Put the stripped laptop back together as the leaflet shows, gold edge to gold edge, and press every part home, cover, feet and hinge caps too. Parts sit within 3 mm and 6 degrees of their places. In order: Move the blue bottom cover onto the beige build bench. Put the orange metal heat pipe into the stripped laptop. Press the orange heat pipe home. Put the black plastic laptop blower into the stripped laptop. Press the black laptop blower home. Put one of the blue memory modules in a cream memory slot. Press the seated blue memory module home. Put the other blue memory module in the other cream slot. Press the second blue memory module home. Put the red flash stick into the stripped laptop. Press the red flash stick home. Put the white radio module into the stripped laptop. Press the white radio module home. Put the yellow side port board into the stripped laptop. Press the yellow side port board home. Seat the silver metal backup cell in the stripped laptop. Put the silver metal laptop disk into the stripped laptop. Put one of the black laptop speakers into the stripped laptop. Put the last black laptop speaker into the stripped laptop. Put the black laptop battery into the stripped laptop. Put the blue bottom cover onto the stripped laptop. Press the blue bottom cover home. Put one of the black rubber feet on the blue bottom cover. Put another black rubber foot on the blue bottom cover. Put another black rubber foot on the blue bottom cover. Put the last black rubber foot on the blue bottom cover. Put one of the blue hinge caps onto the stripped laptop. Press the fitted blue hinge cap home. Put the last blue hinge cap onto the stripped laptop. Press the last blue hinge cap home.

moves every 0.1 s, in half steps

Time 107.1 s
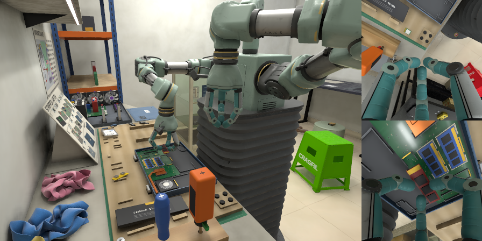C520 R484605438497600501423497564026t500479631i520511633m483509631e458530500 L526553378500600500511500599007t500511647i510494646m490494647e585498341

R513550491
R504534499
R503518503500500500500
hold
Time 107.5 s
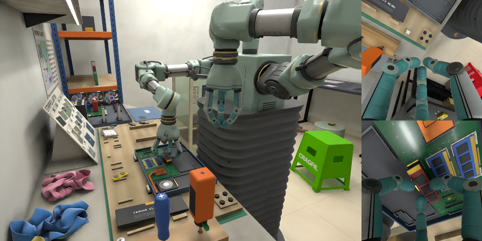C520 R485612437497600500420498560026t500479631i520511633m483509631e458534498 L525553378500600500511500599007t500511647i510494646m490494647e585498341

hold
hold
R499498502499500502500
R501502502500500508500
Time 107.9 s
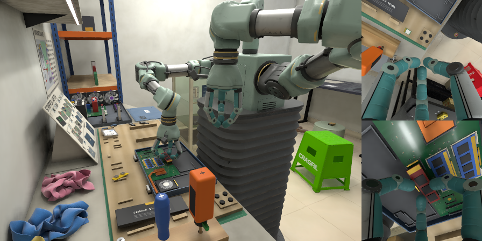C520 R485613437496600500420497560026t500479631i520511633m483509631e458534498 L526553378500600500511500599007t500511647i510494646m490494647e585498341

R501506502500502513500
R504508501499502512500
R502508501
R501508502499500504500
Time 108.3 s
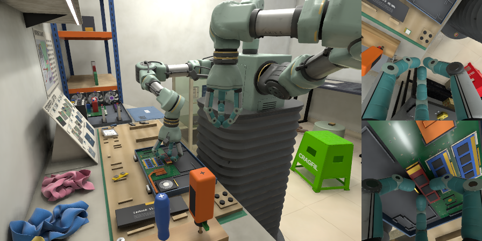C520 R485614437490600500421492560026t500479631i520511633m483509631e459534496 L526553378500600500511500599007t500511647i510494646m490494647e585498341

R501506502
R501506502
R501504502
R501506504i495496496m502501500
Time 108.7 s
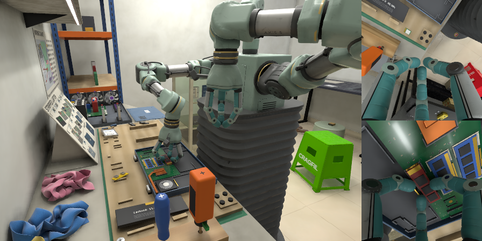C520 R485615437490599500421492560026t500480630i520512633m483509631e459535495 L526552378500600500511500599007t500511647i510494646m490494647e585498341

R501498502
hold
Rt500499502
Rt500500501i495497498m501500500
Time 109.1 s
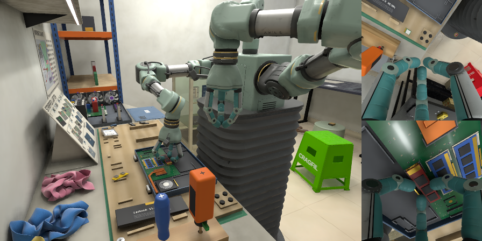C520 R485615437490599500421492560026t500480631i520511633m483509631e459535495 L525553378500600500511500599007t500511647i510494646m490494647e585498341

hold
hold
hold
R501498504503500503500
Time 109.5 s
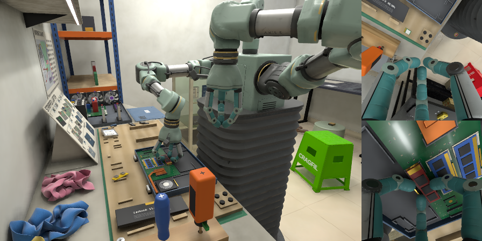C520 R485615437490599500421492560026t500480631i520512633m483509631e459535495 L526553378500600500511500599007t500511647i510494646m490494647e585498341

R500498506505500506500
R500500506507500506500
R501502504
R501504504
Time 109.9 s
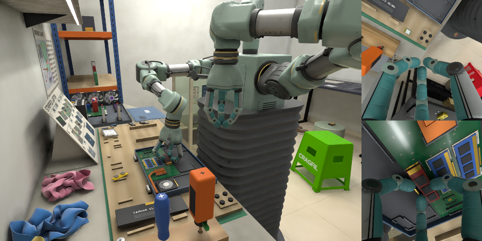C520 R485615437487599503421488560026t500480631i520512633m483509631e460533493 L526552378500600500511500599007t500511647i510494646m490494647e585498341

R501506504
R501498502
R501498504500500500500
hold
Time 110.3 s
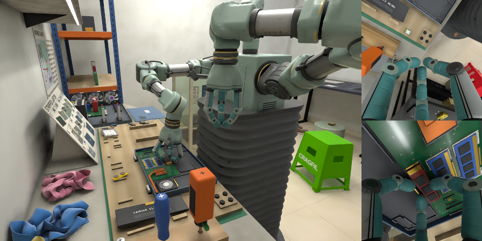C520 R485615437487599503421488560026t500480631i520512633m483509631e460533493 L526553378500600500511500599007t500511647i510494646m490494647e585498341

hold
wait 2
Ri496497497m502501499
Ri498498498m501500499
Ri500501500m499500500
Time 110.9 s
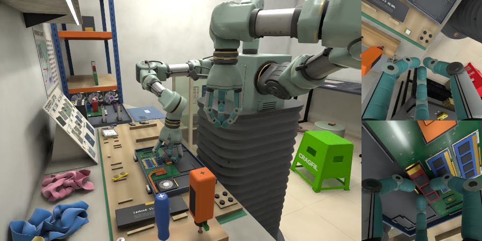C520 R485615437487599503421488560026t500480631i520511633m483509631e460533493 L526552378500600500511500599007t500511647i510494646m490494647e585498341

Rt500498500i501501500m498501500
Rt500496500i503502500m497502500
Rt500495500i504502500m496502500
R501498502t500494502i504502500m495503501
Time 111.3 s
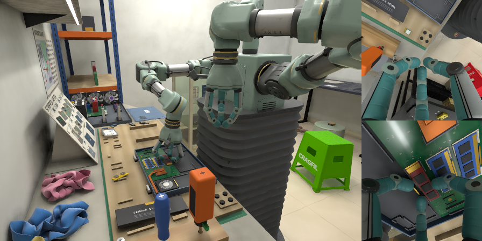C520 R485615437487599503421488560033t500477630i523514633m480510631e460533493 L526552378500600500511500599007t500511647i510494646m490494647e585498341

Rt500493503i502501500m496503501
Rt500494503m497503501
Rt500494503
hold
R501498502t500495503
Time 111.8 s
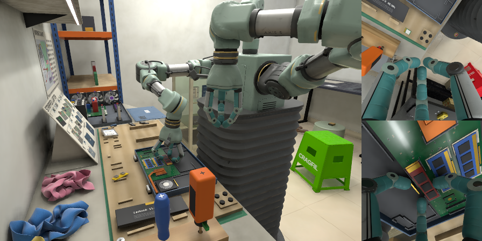C520 R485615437487599503421488560040t500472631i524514633m476513632e460533493 L526552378500600500511500599007t500511647i510494646m490494647e585498341

R501494502
R501488502t500496503
R501482502t500502499
R501482502t500504499
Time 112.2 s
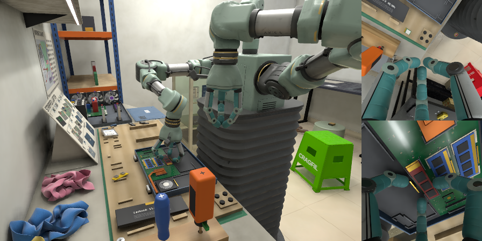C520 R485613437487599503421488560042t500468634i524514633m476514632e460532493 L526553378500600500511500599007t500511647i510494646m490494647e585498341

R501488502
Rt500502499
hold
hold
Rt500505500i495497499m504498500
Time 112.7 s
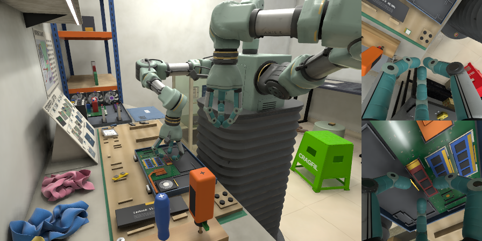C520 R485612437487599503421488560040t500472632i524514633m476514632e460531493 L526552378500600500511500599007t500511647i510494646m490494647e585498341

R498498501499500498500t500512500i489493499m510494500
R496498501499500496500m510494500
R496498499498500493500t500509500i490494500m510494500
R496498499498498493500t500507500i496498500m504498500
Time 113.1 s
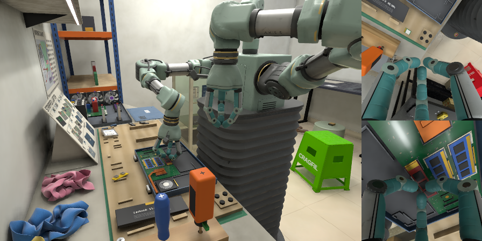C520 R485612437490599502420491560013t500485633i512507633m487507633e460532494 L526552378500600500511500599007t500511647i510494646m490494647e585498341

R496500499498500493500t500501500i496498500m504498500
R496500501498500493500t500503500m503498500
R496500499498500493500t500503497i494496496m506497496
R496500499498500491500t500502500i499499500m502499500
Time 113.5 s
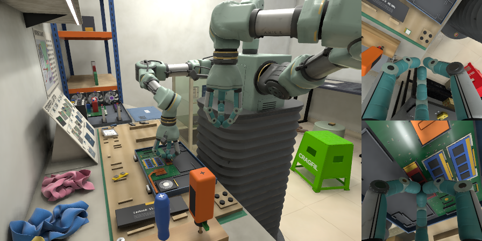C520 R484613436494600501420495560003t500489631i508504631m492505631e459533496 L526552378500600500511500599007t500511647i510494646m490494647e585498341

R496502499t500503498i495497497m505497497
R498502501498500493500t500498501i501501501m499501501
R499504502498500493500t500500501i502501501m498501501
R501504504498500493500
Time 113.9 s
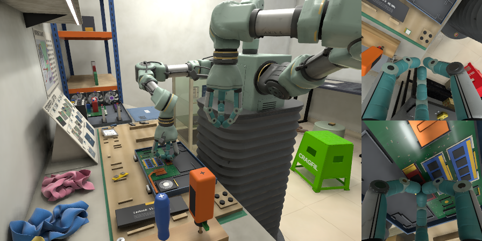C520 R484614436499600500420499560004t500489632i509505632m491505632e458535498 L526553378500600500511500599007t500511647i510494646m490494647e585498341

R501504502i501501501
R501504502
R501504502m500500501
R501504502
